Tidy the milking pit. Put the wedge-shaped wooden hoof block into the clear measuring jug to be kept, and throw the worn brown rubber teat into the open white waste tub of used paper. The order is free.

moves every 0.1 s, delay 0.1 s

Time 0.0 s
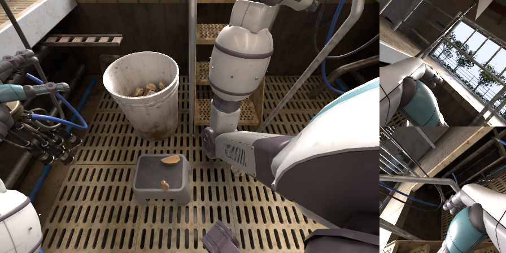C556 R567541398511534594597519482119t521486652i530630654m506630655e527629322 L399567340557514581577525441119t521513652i530370654m506370654e418637194

hold
L502505497t500497501i500503501m500504500
L504513493499501501500t500493501i500507501m500507500
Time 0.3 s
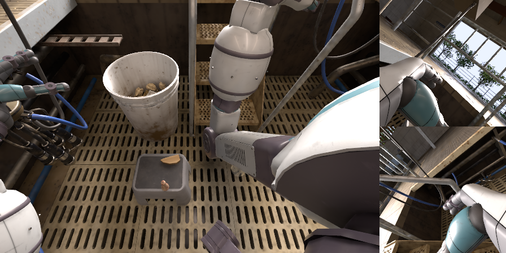C556 R567541398511534594597519482119t521486652i530630654m506630655e527629322 L399567340557514581577525441119t521513652i530370654m506370654e418637194

L508524488498501501500t500490501i500510501m500510500
L510533484497502501500t500489500i500511500m500511500
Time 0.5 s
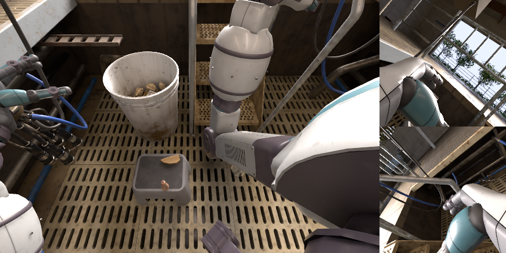C556 R567541398511534594597519482119t521486652i530630654m506630655e527629322 L400571338557515580577525441113t522509653i530376655m506375654e419638191

L513540481496503502500t500490500i500510500m500511500
L513542479495504502500t500496501i500502500m500502500
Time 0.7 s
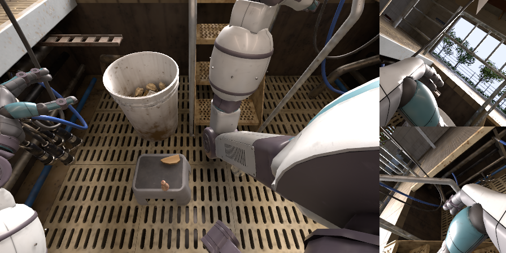C556 R567541398511534594597519482119t521486652i530630654m506630655e527629322 L404581333559519579575524438096t522500653i530384655m506383654e421639181

L514544478495504502500t500486501i500508501m500505500
L514544478494504503500t500498500i500501500m500502500
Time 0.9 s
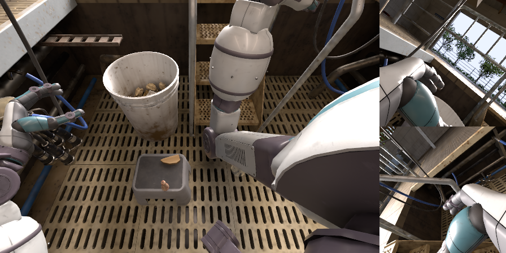C556 R567541398511534594597519482119t521486652i530630654m506630655e527629322 L406588330560522577574523436094t522499654i530385655m506384654e422640177

L515544479493505504500t500494500i500503500
L514544479493505503500t500487500i500509500m500506500
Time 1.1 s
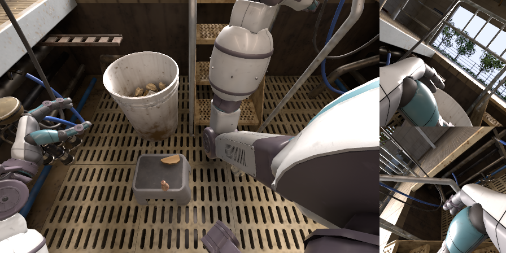C556 R567541398511534594597519482119t521486652i530630654m506630655e527629322 L410600324562528573570521432086t522493654i530388655m506387654e422639165

L514544479493505503500t500503499i500498499m500501500
L515544480493505504500i500498499
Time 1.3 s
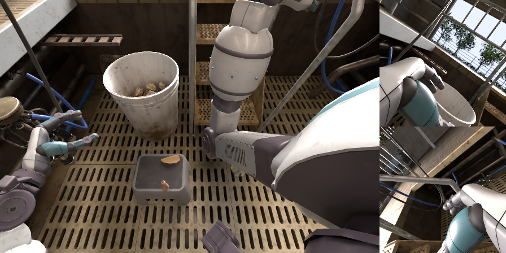C556 R567541398511534594597519482119t521486652i530630654m506630655e527629322 L412608320563531571568520430075t522487654i530393655m506390654e422638161

L515544480493505504500
L515545481492506504500
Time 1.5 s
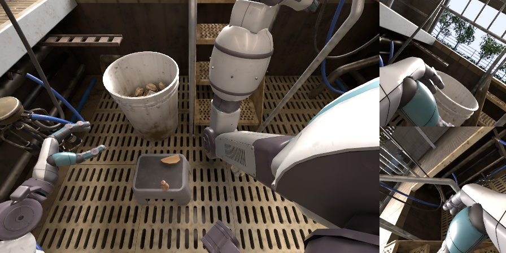C556 R567541398511534594597519482119t521486652i530630654m506630655e527629322 L416617316565537567565518427085t522494653i530389654m506389654e422637155

L515545481492506504500m500499500
L516544482492505504500
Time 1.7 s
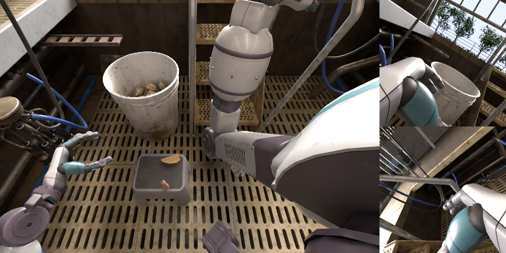C556 R567541398511534594597519482119t521486652i530630654m506630655e527629322 L419627312566542562562516423087t521496653i530388654m506388654e422635149

L517544482493505503500
L516544483493505504500
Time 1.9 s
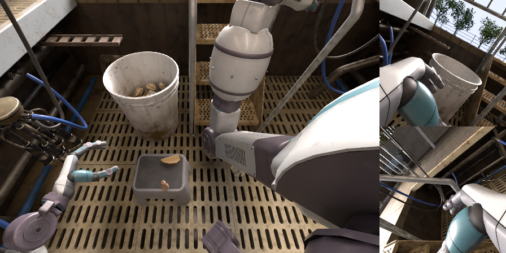C556 R567541398511534594597519482119t521486652i530630654m506630655e527629322 L423637308567548557559513420088t521496653i530388654m506388654e422634145

L516545484492505504500
L517545484492505504500
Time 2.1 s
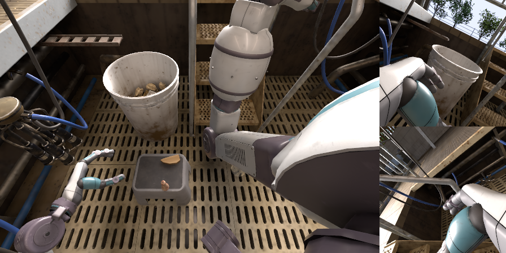C556 R567541398511534594597519482119t521486652i530630654m506630655e527629322 L426647304567552552556511418088t521496653i530388654m506388654e422633142

L518545485493505503500
L518546486494504503500
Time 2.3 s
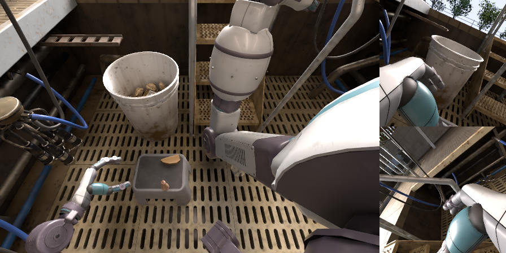C556 R567541398511534594597519482119t521486652i530630654m506630655e527629322 L430657300568557547552507415088t521496653i530388654m506388654e423633140

L520546488494504503500
L520546490494504503500
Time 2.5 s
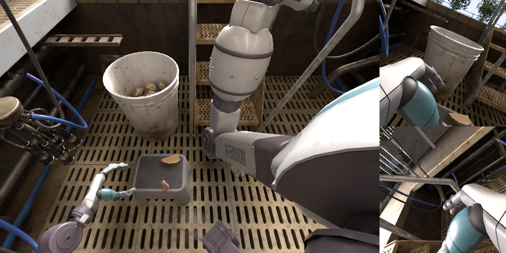C556 R567541398511534594597519482119t521486652i530630654m506630655e527629322 L434667297568560542550505413088t521496653i530388654m506388654e424633138

L521546492495503503500
L522546494496503502500
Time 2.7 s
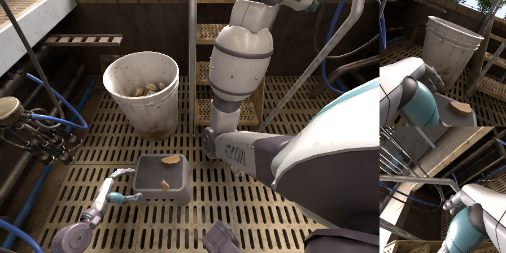C556 R567541398511534594597519482119t521486652i530630654m506630655e527629322 L438677295568563538547502412088t521496653i530388654m506388654e426634138

L522544497497502502500
L521540500
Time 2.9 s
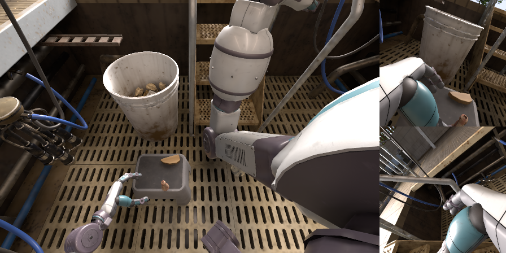C556 R567541398511534594597519482119t521486652i530630654m506630655e526629322 L443687294568565535545500411088t521496653i530388654m506388654e429635139

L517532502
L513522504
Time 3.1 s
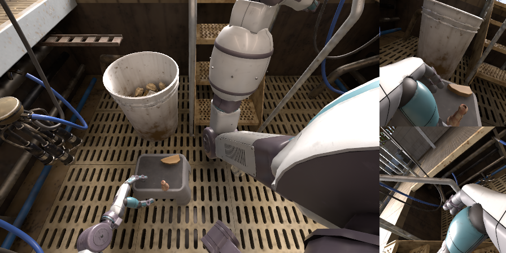C556 R567541398511534594597519482119t521486652i530630654m506630655e526629322 L448697294568565534545500411088t521496653i530388654m506388654e434638141

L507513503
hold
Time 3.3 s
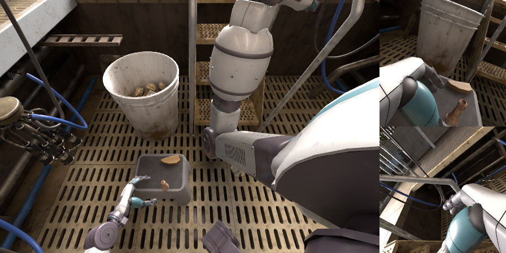C556 R567541398511534594597519482119t521486652i530630654m506630655e527629322 L450700295567565534545500411088t521496653i530388654m506388654e435639142

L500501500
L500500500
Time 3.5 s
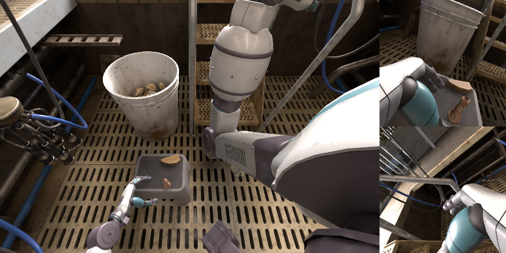C556 R567541398511534594597519482119t521486652i530630654m506630655e527629322 L450700295567565534545500411088t521496653i530388654m506388654e435639142

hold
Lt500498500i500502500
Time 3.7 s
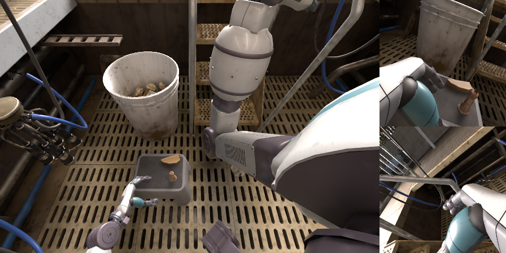C556 R567541398511534594597519482119t521486652i530630654m506630655e527629322 L450700295567566534545500411088t521496653i530388654m506388654e435639142

L504502504500502500500t500494500i500505500m500504500
L510505511500505500500t500491500i500509500m500507500
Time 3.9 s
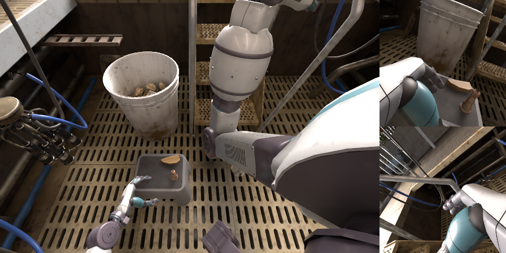C556 R567541398511534594597519482119t521486652i530630654m506630655e527629322 L450700295567566534545500411087t522495653i530389654m506388654e435639142

L514507517500508500500t500489500i500510500m500510500
L518508520500510499500t500489500i500511500m500511500
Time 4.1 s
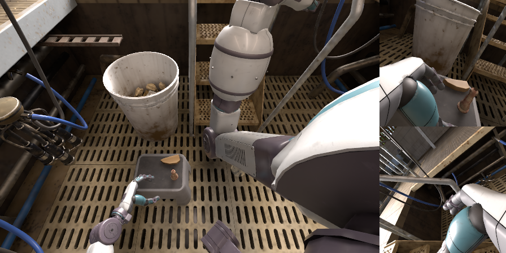C556 R567541398511534594597519482119t521486652i530630654m506630655e527629322 L453702298569566531541500409076t522490653i530395654m506392654e434640145

L519509522500512499500t500495500i500506500m500511500
L520510522500512499500t500497500i500505500m500505500
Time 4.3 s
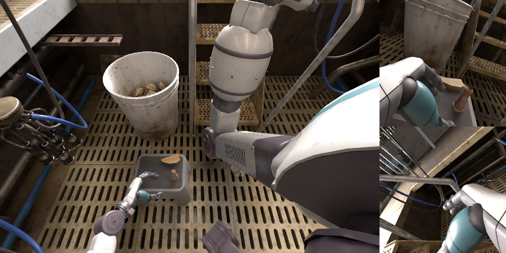C556 R567541398511534594597519482119t521486652i530630654m506630655e526629322 L458704304572565524531500405061t522483653i530402654m506401655e432642156

L519511521500510500500t500498500m500504500
L520511519500507500500t500501500i500499500m499500500
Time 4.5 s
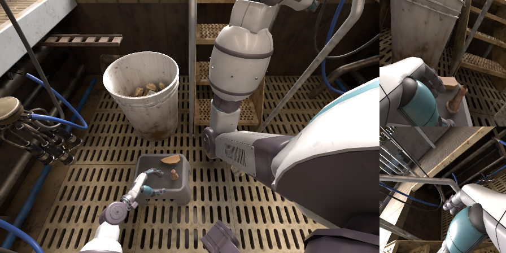C556 R567541398511534594597519482119t521486652i530630654m506630655e527629322 L462706307574564519525500403059t522482653i530403654m506403655e431642159

L518509516t500494500i500504500m500503500
L515508512500501500500t500499500i500501500m500501500
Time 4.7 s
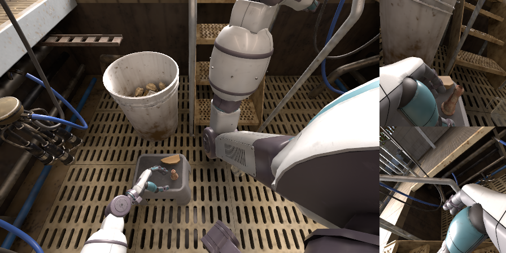C556 R567541398511534594597519482119t521486652i530630654m506630655e527629322 L466708311575564516521500402058t522482653i530403654m506404655e432644166

L511508508t500497500i500502500
L510507506i500499500
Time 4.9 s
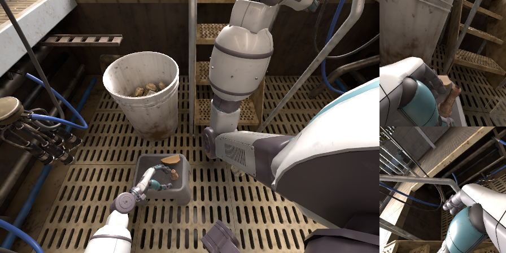C556 R567541398511534594597519482119t521486652i530630654m506630655e527629322 L469710313575564515520500402054t522479653i530406654m506405654e434645169

L507505503
hold
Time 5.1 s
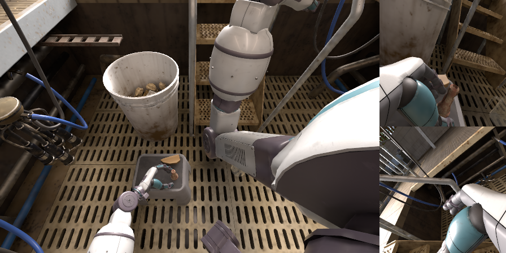C556 R567541398511534594597519482119t521486652i530630654m506630655e527629322 L471712314575564515520500402054t522479653i530405654m506405654e435645171

hold
L500500501
L501500506
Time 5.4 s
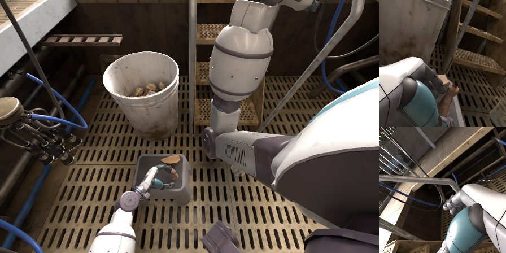C556 R567541398511534594597519482119t521486652i530630654m506630655e527629322 L471712314575564515520500402054t522479653i530405654m506405654e436646171

L503499511
L507500510
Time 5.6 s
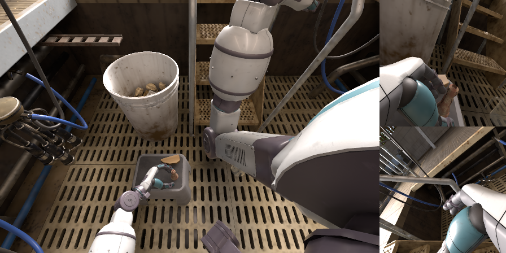C556 R567541398511534594597519482119t521486652i530630654m506630655e527629322 L471712315575564516521500402054t522479653i530405654m506405654e436646172

L509502506
L507502502
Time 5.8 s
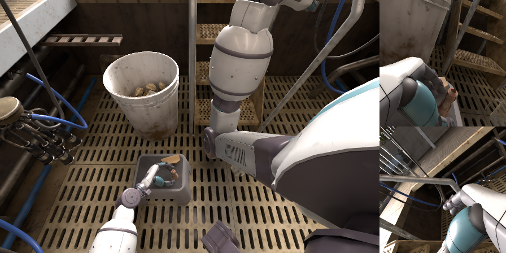C556 R567541398511534594597519482119t521486652i530630654m506630655e527629322 L473711318575564515520500402054t522479653i530405654m506405654e437646174

hold
hold
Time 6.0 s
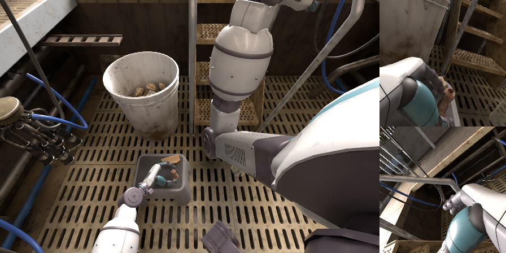C556 R567541398511534594597519482119t521486652i530630654m506630655e526629322 L474712318575564515520500402054t522479653i530405654m506405654e438647175

hold
Lt500497500i500503500m500504500
Lt500496500i500504500m500505500
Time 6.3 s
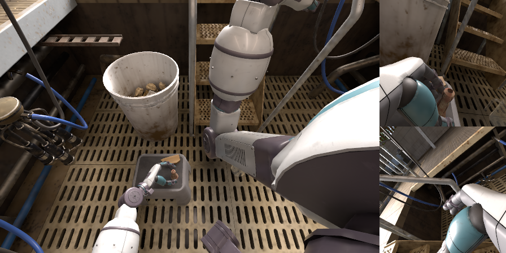C556 R567541398511534594597519482119t521486652i530630654m506630655e527629322 L474712318575564516521500402054t522479653i530405654m506405654e438647175

Lt500496500i500504500m500505500
Lt499496500i500504500m500505500
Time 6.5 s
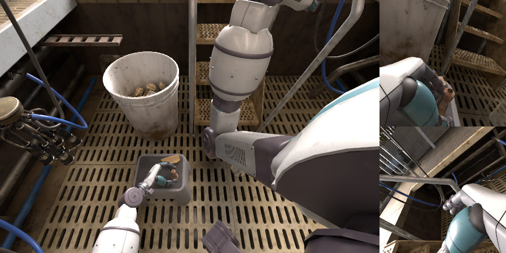C556 R567541398511534594597519482119t521486652i530630654m506630655e527629322 L474712318575564516521500402047t522476653i530408654m506410654e438647175

Li500504500m500505500
Lt500497500i500504500m500505500
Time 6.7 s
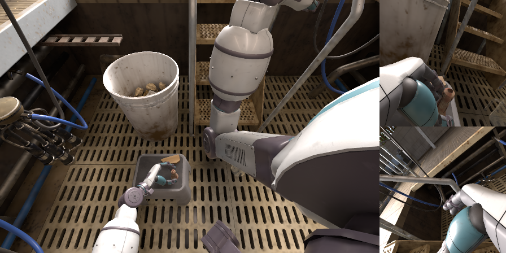C556 R567541398511534594597519482119t521486652i530630654m506630655e527629322 L474712318575564516521500402043t521474653i530410654m506412654e438647175

Lt500497500i500504500m500505500
Lt500496500i500504500m500505500
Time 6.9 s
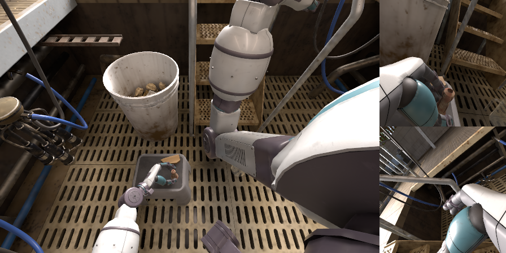C556 R567541398511534594597519482119t521486652i530630654m506630655e527629322 L474712318575564516521500402039t521473653i530412654m506415654e438647175

Lt500496500i500504500m500505500
Lt500496500i500504500m500505500
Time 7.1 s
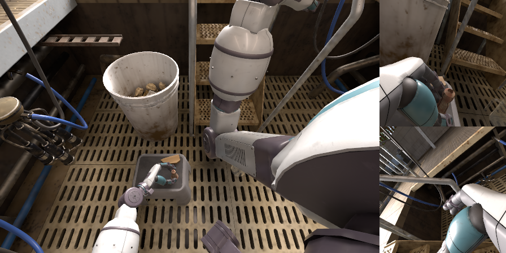C556 R567541398511534594597519482119t521486652i530630654m506630655e527629322 L474712318575564516521500402034t521471653i530415654m506418655e438647175

Lt500496500i500504500m500505500
Lt500501500i500504500m500501500
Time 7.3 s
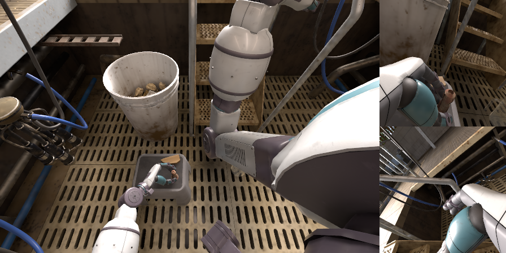C556 R567541398511534594597519482119t521486652i530630654m506630655e527629322 L474712318575564516521500402030t521469653i530417654m506420655e438647175

Li500504500
Li500504500
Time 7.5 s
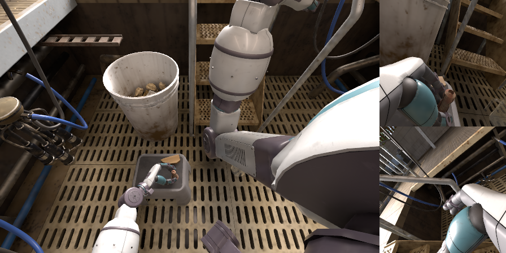C556 R567541398511534594597519482119t521486652i530630654m506630655e527629322 L474712318575564516521500402030t521470653i530420654m506420655e438647175

Li500504500
Li500504500
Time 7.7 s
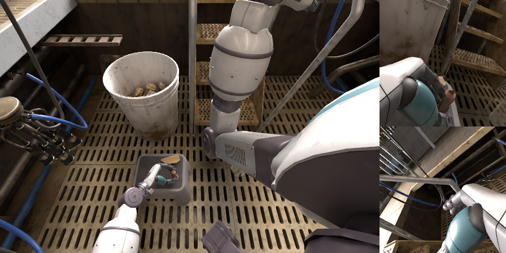C556 R567541398511534594597519482119t521486652i530630654m506630655e527629322 L474712318575564516521500402029t521470653i530422654m506420655e438647175

Li500504500
Lt500496500i500501500m500501500
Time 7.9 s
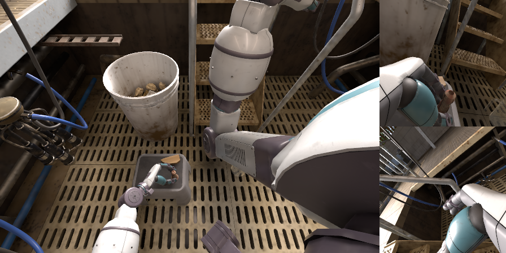C556 R567541398511534594597519482119t521486652i530630654m506630655e527629322 L474712318575564516521500402028t521471653i530424655m506420655e438647175

Lt501492499i500502499m500503499
hold
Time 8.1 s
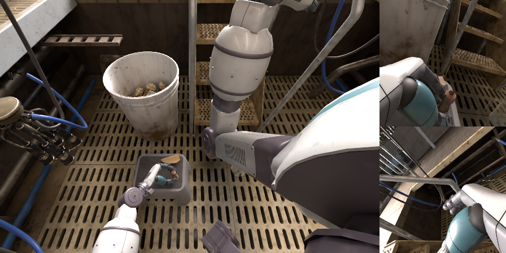C556 R567541398511534594597519482119t521486652i530630654m506630655e527629322 L474712318575564516521500402028t521470653i530424655m506421655e438647175

Lt500493499i500504499
Lt500492498i500505498m500503499
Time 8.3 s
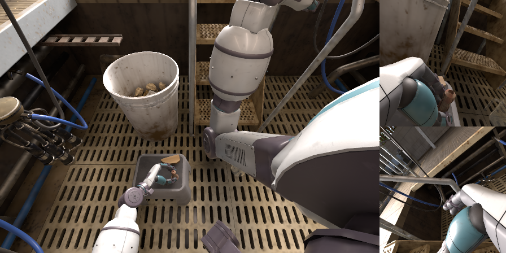C556 R567541398511534594597519482119t521486652i530630654m506630655e527629322 L474712318575564516520500402026t522468653i530423654m506421654e438647175

Lt500491498i500506498
hold
